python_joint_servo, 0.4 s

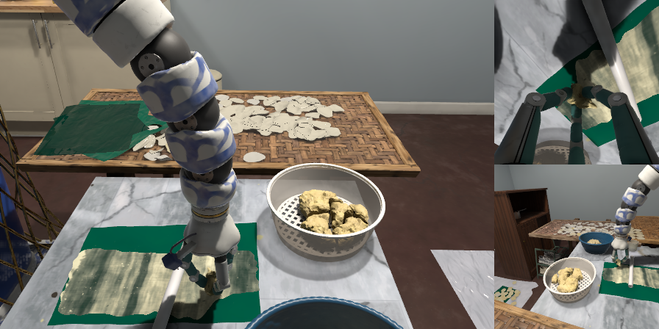R joints 64 29 -27 -12 -5 -13 -122, 696 -480 774, 0 -1 -100, -42 91 -1, 18, tips 0 -16 147, 16 9 146, -16 9 146. Torso joints 709. Camera 759 -978 1308, -1 86 -51, 100 2 1
arm.servo_j([1.109, 0.505, -0.463, -0.207, -0.082, -0.235, -2.128])
arm.gripper.move(0.018)
arm.move_thumb(0.000, -0.016, 0.147)
arm.move_index(0.016, 0.009, 0.146)
arm.move_middle(-0.016, 0.009, 0.146)
torso.move(0.709)

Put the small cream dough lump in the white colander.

arm.servo_j([1.150, 0.523, -0.503, -0.210, -0.013, -0.242, -2.141])
arm.gripper.move(0.002)
arm.move_thumb(0.000, -0.013, 0.146)
arm.move_index(0.012, 0.007, 0.145)
arm.move_middle(-0.012, 0.007, 0.145)
